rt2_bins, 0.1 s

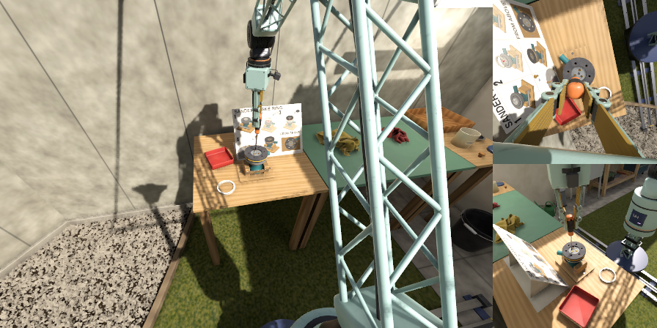R 852 -6 320, 0 0 -100, -90 43 0, 31. Base. Camera 62 194 778, 73 -14 -67, -19 -98 0

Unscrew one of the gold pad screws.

0 128 128 126 128 128 128 223 128 128 128
